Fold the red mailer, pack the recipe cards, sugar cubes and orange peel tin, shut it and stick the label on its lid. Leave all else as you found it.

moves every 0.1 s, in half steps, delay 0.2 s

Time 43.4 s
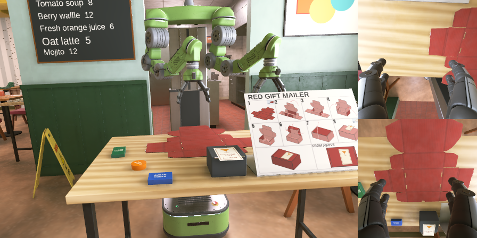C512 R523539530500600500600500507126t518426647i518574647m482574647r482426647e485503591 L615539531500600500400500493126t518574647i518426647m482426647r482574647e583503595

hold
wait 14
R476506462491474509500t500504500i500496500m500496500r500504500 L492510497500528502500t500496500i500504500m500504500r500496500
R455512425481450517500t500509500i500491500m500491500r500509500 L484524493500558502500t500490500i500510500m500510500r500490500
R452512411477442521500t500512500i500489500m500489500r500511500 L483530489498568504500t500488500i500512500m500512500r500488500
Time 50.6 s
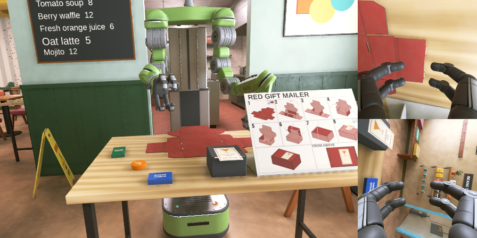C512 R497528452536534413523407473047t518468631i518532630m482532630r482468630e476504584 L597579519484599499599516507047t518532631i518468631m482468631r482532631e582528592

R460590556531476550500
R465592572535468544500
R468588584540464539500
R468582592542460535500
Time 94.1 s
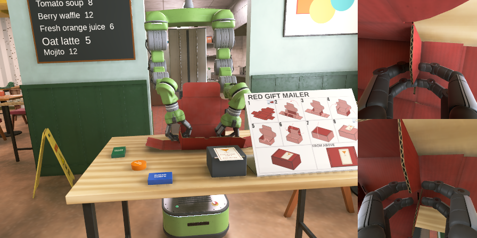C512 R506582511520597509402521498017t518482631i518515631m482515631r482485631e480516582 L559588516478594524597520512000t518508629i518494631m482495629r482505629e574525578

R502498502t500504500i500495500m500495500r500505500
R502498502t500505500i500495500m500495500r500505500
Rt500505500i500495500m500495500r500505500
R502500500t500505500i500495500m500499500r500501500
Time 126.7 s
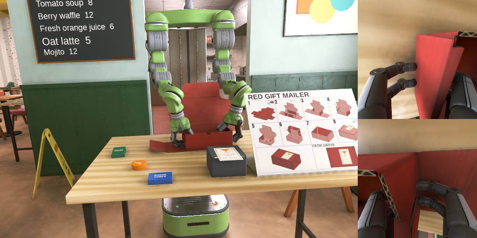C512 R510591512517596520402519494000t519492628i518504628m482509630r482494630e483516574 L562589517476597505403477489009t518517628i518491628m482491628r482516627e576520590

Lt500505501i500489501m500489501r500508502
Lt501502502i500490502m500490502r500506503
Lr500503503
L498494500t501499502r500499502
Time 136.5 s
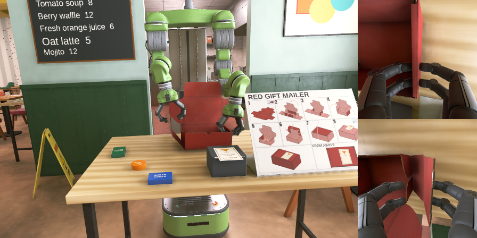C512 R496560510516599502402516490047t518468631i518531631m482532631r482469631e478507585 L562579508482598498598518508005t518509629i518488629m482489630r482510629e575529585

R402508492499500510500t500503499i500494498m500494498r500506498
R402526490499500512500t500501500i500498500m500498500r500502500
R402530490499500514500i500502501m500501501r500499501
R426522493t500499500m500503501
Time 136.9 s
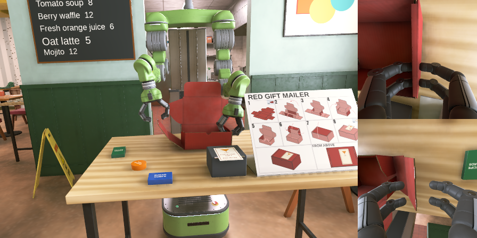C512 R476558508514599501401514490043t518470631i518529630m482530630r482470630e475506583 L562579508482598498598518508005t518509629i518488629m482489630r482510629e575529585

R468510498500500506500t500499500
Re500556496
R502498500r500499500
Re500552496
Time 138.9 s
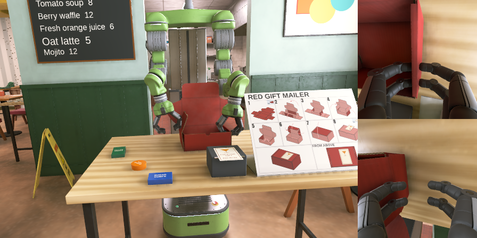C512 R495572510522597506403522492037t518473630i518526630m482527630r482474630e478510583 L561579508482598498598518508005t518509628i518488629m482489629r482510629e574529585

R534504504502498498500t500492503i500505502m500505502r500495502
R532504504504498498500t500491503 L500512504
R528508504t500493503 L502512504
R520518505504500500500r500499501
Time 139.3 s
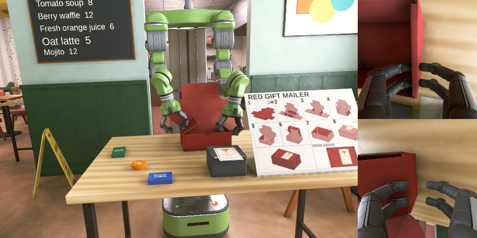C512 R503572511523597507403524492032t518477629i518525630m482525630r482475630e479509583 L561579508483598498598518508006t518509628i518488629m482489629r482510629e574529585

R512526505t500493504r500499501
R508532505t500493505
R506536502t500494505
R512538503t500498503
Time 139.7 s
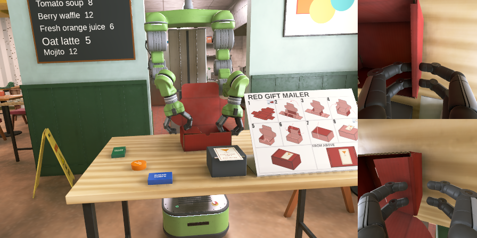C512 R507573511524597508403525493036t518474629i518526630m482526630r482474630e480510582 L561579508482598498598518508006t518509628i518488629m482489630r482510629e574529585

R518544505t500501499i500494498m500494498r500506498
R516552503t500503498
R510554501
R502536500t500503497i500497499m500497499r500506499
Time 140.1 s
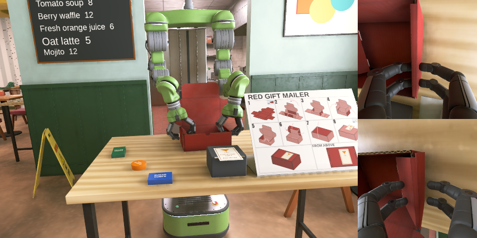C512 R510581512524597509403525493040t518469633i518525630m482525630r482473630e481513581 L561579508482598498598518508005t518509628i518488629m482489629r482510629e574529585

R498512500t500505497i500494499m500494499r500508499
Rt500505498i500494499m500493499r500508499
Rt500505500i500493499m500493499r500508499e499520508
Rt500503500i500493498m500493498r500508498e499520508
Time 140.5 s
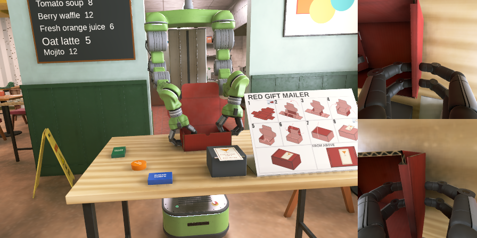C512 R511588511523597510403524493031t518473629i518520628m482520628r482479628e481515580 L561579508482598498598518508005t518509628i518488629m482489629r482510629e574529585

Rt500503499i500492497m500492497r500509497
Ri500492497m500491497
R502500500t500502499i500491496m500491496r500511496 L502500500500500500500
Rt500502499i500490496m500490496r500512495 Lt500491496m500523483
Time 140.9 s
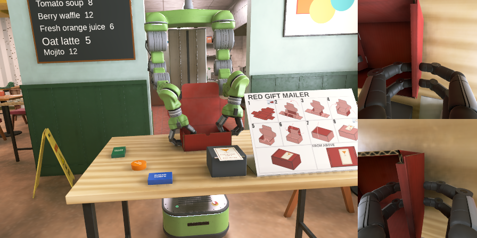C512 R510588511523597509403524493025t518478629i518518629m482519629r482480629e481517580 L561579508482598498598518508006t518509628i518488629m482489629r482510629e574529585

Rt500503499i500490495m500489495r500513495
Ri500489495r500514494
Rt500504498i500488494m500488494
R500500502m500487494r500515493
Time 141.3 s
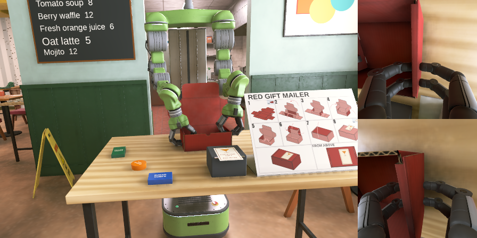C512 R510588511523597509403524493023t518478629i518518629m482518629r482480629e481517580 L562578508483599498598517508005t518510629i518488629m482489630r482510629e574529585

Rt500505498i500487493m500486493r500516492 L500504506500500504500
R500500504i500486493r500517492 L499510508499500508500
R500500504498500500500t500506497i500485492m500485492r500518491 L499510510
R498498502
R496498502t500507497i500484491m500484491r500519490
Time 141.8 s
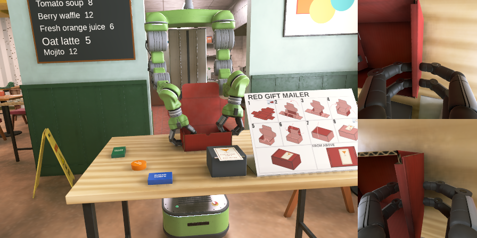C512 R510588511523597509403524493023t518479629i518518629m482518629r482480629e481517581 L562579508482598498598518508006t518510629i518488629m482489630r482510629e575529585

R496498502m500483491r500520490
R494496500t500507496i500484490m500484490r500521489
Rt500507497i500484490m500484490
R496498502m500485490 L498510506
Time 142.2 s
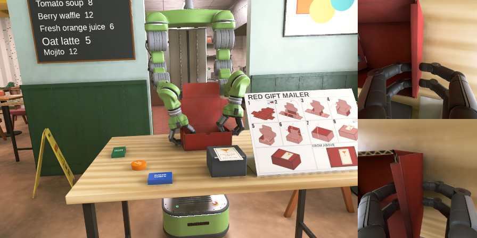C512 R510588511523597509403524493020t518480628i518516629m482516629r482481628e481517581 L562579508481598498598519508006t518510629i518488629m482489630r482510629e575529586

R498498502t500504499m500486491r500517492
Rr500515494
Ri500489493m500488493r500513495
R502500500
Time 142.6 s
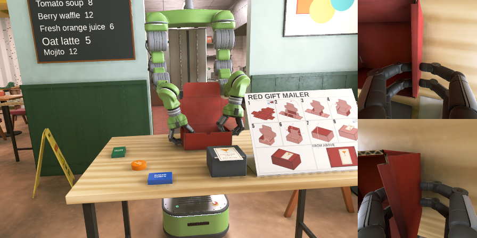C512 R509588511523597509403524493011t518485626i518512627m482512627r482486626e481517581 L562579508481598498598519508005t518510629i518488629m482489629r482510629e575529586

R502502500
R502504500
R502506502i500489493m500488492
hold
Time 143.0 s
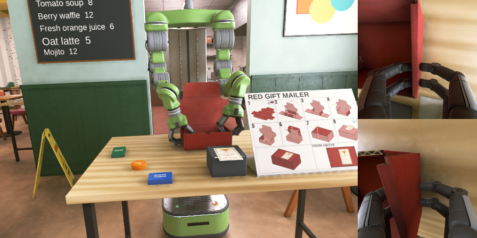C512 R509588511523597509403524493009t518485626i518511627m482512627r482487626e481517581 L562579508481598498598519508005t518510629i518488629m482489629r482510629e575529586

hold
Rt500500502i500490494m500489493r500511495
Rt500500501i500495497m500495497r500505498
Rt500500499i500500501m500500501r500501500
Rt500499499i500501500m500501500r500499500
Rt500498499i500502500m500502500r500499500
Rt500497500i500502499m500502499r500498500
Rt500496500i500504500m500504500r500496500
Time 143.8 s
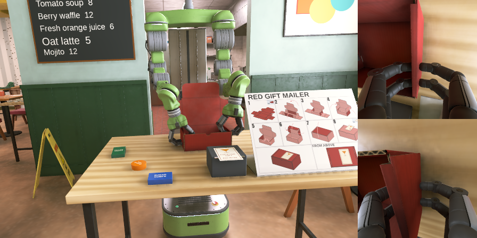C512 R509588511523597509403524493011t518485626i518512628m482512628r482487627e481517581 L561579508481598498598519508006t518510629i518488629m482489630r482510629e575529586

R500500500t500495502i500508502m500507502r500493502
Rt500496503i500508503m500508503r500493503
Rt500497503r500495503
Rt500498502i500504501r500497502
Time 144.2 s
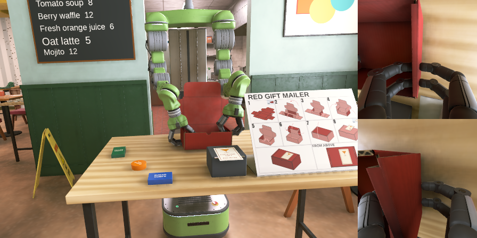C512 R509589511523597509403524493020t518480627i518516627m482516628r482483627e481517581 L562579508481598498598519508005t518510629i518488629m482489629r482510629e575529586

Ri500502501m500502501
R500498502t500500501r500499501
R498476502t500500501
R496446502
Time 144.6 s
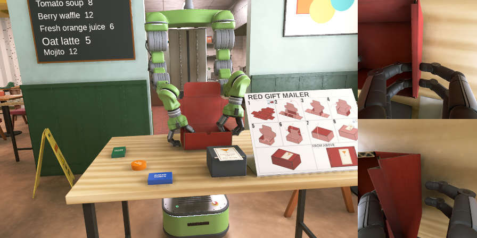C512 R509589511523597509403524493029t518477630i518522630m482522630r482478630e481517581 L562579508481598498598519508005t518510629i518488629m482489629r482510629e575529586

R496426500
R496420502t500502500i500499500m500499500r500501500
R490440499t500501500
R480470499t500505498i500493497m500492497r500508497
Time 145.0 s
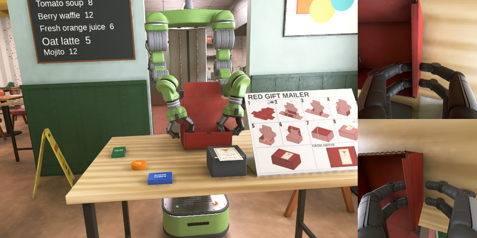C512 R509576511523597508403524493030t518477631i518523630m482523631r482477631e481513582 L562579508481598498598519508005t518510629i518488629m482489629r482510629e575529586

R482498499t500503500i500497500m500497500r500503500
R492516499t500504498i500494498m500494498r500506498
R496522502t500508496i500489495m500489495r500511495
R498522502t500510494i500486492m500486492r500514492 Lt500491497m500523482r500480487
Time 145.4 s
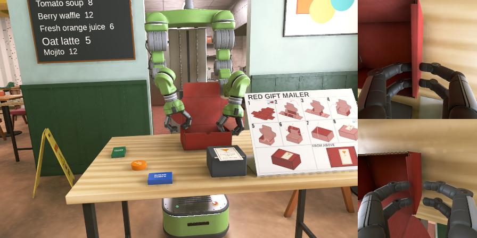C512 R506572511524597508403524493023t518480630i518518629m482518629r482482629e480510582 L561579508481598498598519508006t518509629i518488629m482489630r482510629e575529586

R496524502t500500502i500504503m500504503r500496503
R494528502
R492526501t500498506r500489506
Rt500500506r500489506
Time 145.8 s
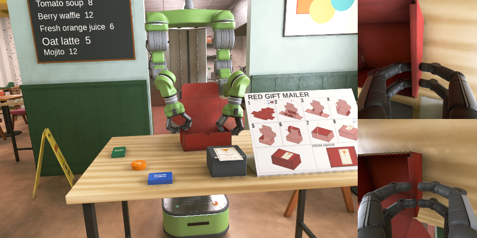C512 R506574511524597507403525492014t518482626i518512627m482511627r482491625e480511582 L561579508481598498598519508006t518509629i518488629m482489630r482510629e575529585

Rt500501507r500488507
R498528504t500501507m500501500r500487507
Rt500502508r500487507
R500520504r500487507
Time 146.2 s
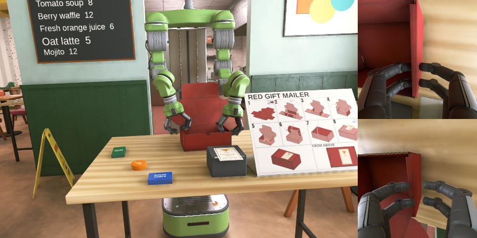C512 R505573511525597506404525491023t518480628i518519631m482518631r482486627e480511583 L561579508481598498598519509006t518509629i518488629m482489630r482510629e575529585

R500506504t500501507i500501500m500501500r500487507
R504498504t500500506
R506492504t500498505i500502500m500502500r500501499
R510494505t500494504i500504500m500504500r500504497
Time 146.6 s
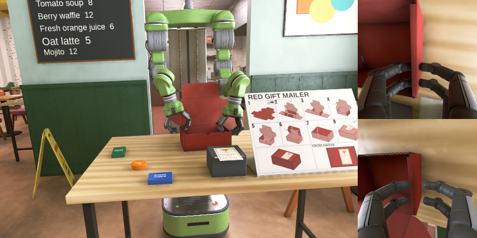C512 R506572511525597507404525492021t518482632i518519631m482519631r482473634e480511583 L561579508481598498598519509006t518509629i518488629m482489629r482510629e575529585

R514502503t500493501r500505496
R512522501t500496498
R504548500t500501495i500499500m500499500r500503499
R500558500i500499500m500499500r500501500
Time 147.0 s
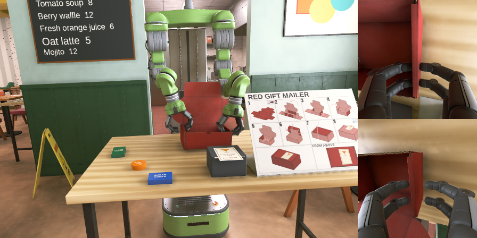C512 R507572511524597508403524493029t518477636i518522631m482522631r482476632e480510582 L562579508481598498598519509005t518510629i518488629m482489629r482510629e575530586

R498554502t500504497r500501500
R502536502t500505499i500495500m500495500r500505500
R508514501
R508502501t500503500i500495500m500495500r500505500
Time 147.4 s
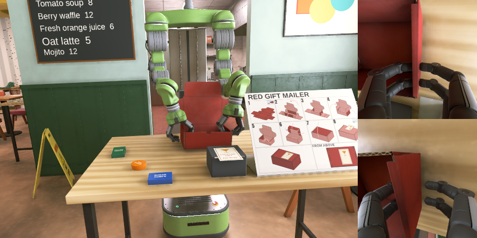C512 R508584511523597509403524493027t518479631i518522631m482522631r482478631e481514581 L562579508481598498598519509005t518510629i518488629m482489629r482510629e575529586

Rt500503500i500495500m500495500r500505500
Ri500495500m500495500r500505500
Rt500503500i500495500m500495500r500505500
Rt500504500i500495500m500495500r500505500
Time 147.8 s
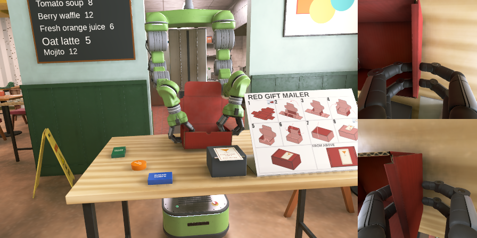C512 R509585511523597509403524493016t518483631i518516631m482516631r482484631e481515581 L562579508481598498598519508005t518510629i518488629m482489629r482510629e575529586

R498502500t500504500i500499500m500499500r500505500
R500504500t500504499m500500499r500500499
R500508500t500502497i500493496m500493496r500506496
R500510502t500507494i500484491m500484490r500514491
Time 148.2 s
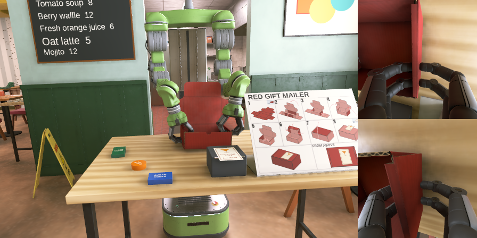C512 R509585511523597509403524493010t518487631i518513631m482513632r482488632e481515581 L562579508481598498598519508005t518510629i518488629m482489629r482510629e575529586

R500510502t500512491i500478485m500477485r500521486
R502510500i500478485r500521486
R504510500i500479486
R504506500
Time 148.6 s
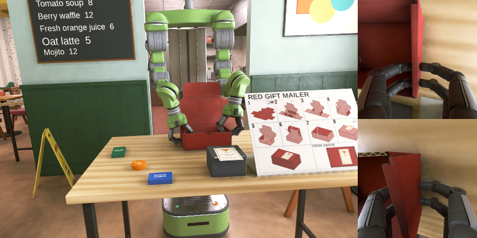C512 R508587511523597509403524493006t518488629i518511630m482511630r482489630e481516581 L561579508481598498598519508005t518510629i518488629m482489629r482510629e575529586

R504504500r500520487
hold
hold
R502506500
R500510500
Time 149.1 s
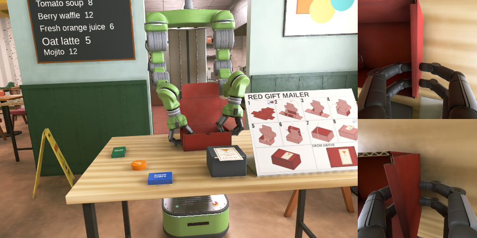C512 R508588511522597508403523493006t518489629i518511630m482511630r482489629e481516581 L561579508481598498598519508006t518509629i518488629m482489629r482510629e575529585

R500512500
R500516500
R500518500
R500520500
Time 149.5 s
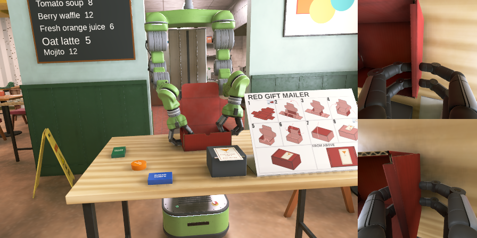C512 R508588511523597508403523493006t518488629i518510629m482511629r482489629e481516581 L561579508481598498598519508006t518509629i518488629m482489629r482510629e575529585

hold
hold
R498522500502500504500
R494524500501500510500
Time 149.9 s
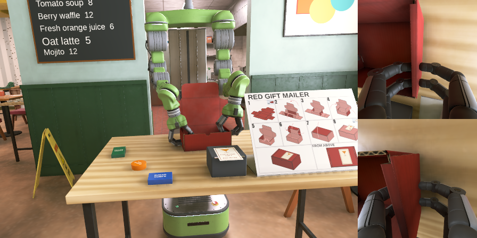C512 R508589511523597508403523492006t518488628i518510628m482510628r482489629e481516581 L561579508481598498598519508006t518509629i518488629m482489629r482510629e575529585

R492528501501500512500
R492530501501500512500
R490532501501500510500i500482489m500481489
R490534501501500508500
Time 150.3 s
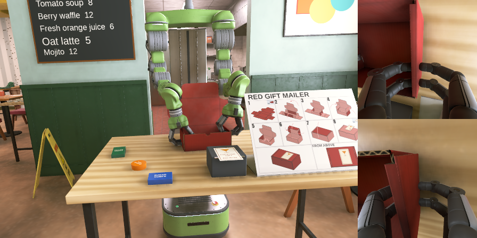C512 R508589511515599507402515492005t518487628i518509628m482509627r482488628e482516580 L561579508481598498598519509006t518509629i518488629m482489629r482510629e575529585

R490534501
hold
hold
R494524502
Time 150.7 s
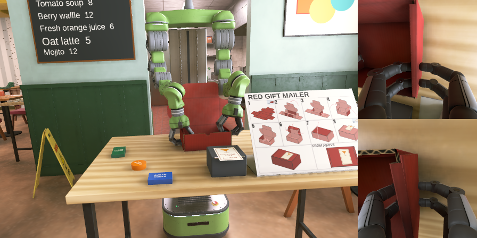C512 R508589511510599506401511491005t518487627i518508627m482509627r482487628e483516580 L561579509481598498598519509006t518509629i518488629m482489629r482510629e575529585

R498514502504502498500t500510496i500486493m500486493r500517492
R500506502504502496500t500503499i500495498m500495498r500507498
R502500502502502494500t500499500i500500499m500500499r500501500
R502498502t500498500i500501499m500501499r500499500
R502498502502500498500t500498500i500501499m500501499r500498499
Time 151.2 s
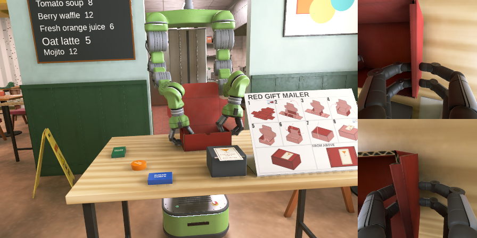C512 R508589511512599507401512492006t518487628i518509629m482510628r482488629e482516580 L561579509481598498598519509006t518509629i518488629m482489629r482510629e575530585

Rt500497500i500502499m500502499r500497499
R500494500t500494501i500508501m500508501r500494500
R500464500500500496500i500511502m500510502r500492501
R498432500501500492500t500496502r500494502
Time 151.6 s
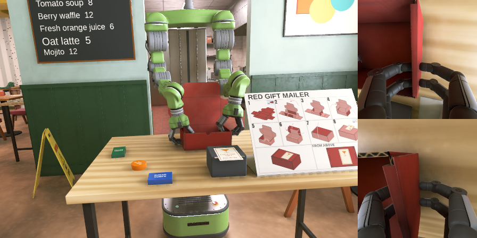C512 R508588511513599508401514492011t518484628i518511627m482512627r482485628e482515580 L562579509481598498598519509005t518509629i518488629m482489629r482510629e575530586

R496412502501500490500i500506502m500505502
R496412502501502492500t500499501
R498444500502500496500t500499501
R500480500
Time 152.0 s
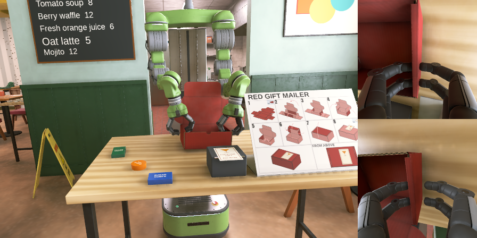C512 R508573511519598507402519492026t518479630i518521630m482521630r482479630e481510582 L562579508481598498598519509005t518509629i518488629m482489629r482510629e575530586

Re498528498
hold
hold
R466472498 L496508502
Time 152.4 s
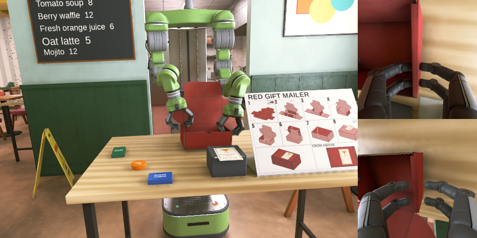C512 R508568511520598508402520492028t518478631i518522630m482521630r482479630e481508582 L562579508481598498598519509005t518509629i518488629m482489629r482510629e575529586

R430444493 L496504502
R406446492 L496502502
R392462491 L496500504500498502500
R386470489500500500500 L497500512500490500500
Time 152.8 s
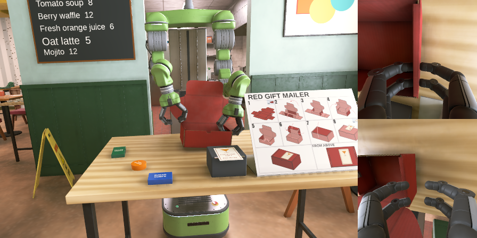C512 R498561510520598508402521492028t518478631i518522630m482521630r482478630e479506582 L562578508481598498598519508005t518510630i518489629m482489629r482510629e575529586

R393472485498494500500 L499500520500478500500
R421476487492460499500 L502500530500464498500
R455482489484426499500 L501500540500454496500
R471484490480410499500 L495500548502444494500
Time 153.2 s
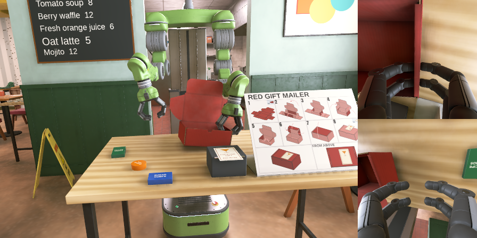C512 R475555507521598508403522486028t518478631i518522630m482521630r482479630e473503579 L561578511482598496596519520005t518510630i518489629m482490629r482511630e575530588

R473486490480406499500 L489500549504436494500
R473486488482406499500 L479500551504432496500
R475484486482408499500 L469500550504428496500
R477480484484406499500 L461500548506426496500t500490494i500516491r500479486
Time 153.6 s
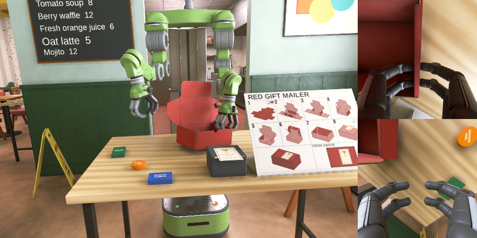C512 R468551504517598507435517426028t518478631i518522630m482521630r482478630e471504575 L560578521489599492579514560005t518510630i518489629m482490629r482511630e574530600

R481476485484406499500 L453500541506428498500
R487474483484406499500e495490480 L448500533506426498500
R491472483486408499500e497484482 L442500526506426500500e494494494
R493472484486408499500 L437500516506426502500
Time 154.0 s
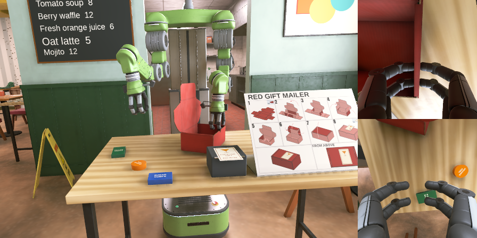C512 R463547501514599506500506400028t518478631i518522630m482521630r482478630e470505570 L551578530497600492535509593005t518510630i518489629m482490629r482511630e575528608

R497472484486406499500 L435500508506426502500
R503468482488406499500 L434500498506426502500
R507474482490412501500 L436498492504432502500
R507484490494446502500 L460498493502458502500
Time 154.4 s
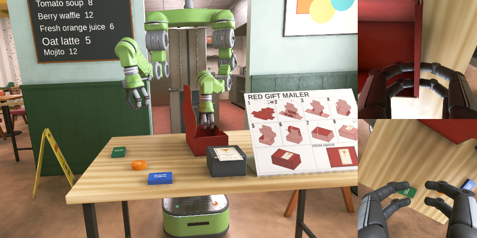C512 R461541496511599504566496425028t518478631i518522630m482521630r482478630e469502566 L537578533500600496479504598005t518510631i518490629m482490629r482511630e572525605

R504494500498482500500
R502496504 Lt500489493i500515491m500522483r500479485
hold
hold
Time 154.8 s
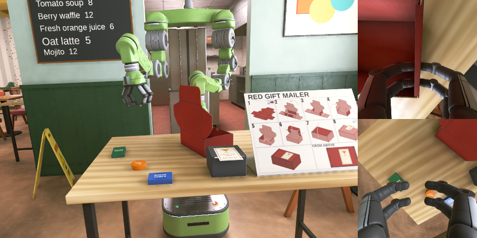C512 R462538494509599504587494451028t518478631i518522630m482521630r482479630e469500564 L530578532500600498455502589005t518510631i518490629m482490629r482511630e569523600

hold
L502498502500498500500
L502498504
Re502488506
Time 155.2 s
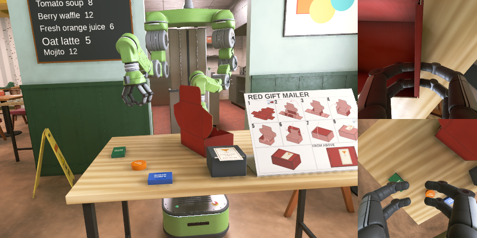C512 R462538494510599504587494450028t518478631i518522630m482521630r482478630e469500564 L530578532500600497455502589005t518510631i518490629m482490629r482511630e569523600

R502498504
hold
hold
R510488495494460500500e504490494 L473498486500470500500e500502498
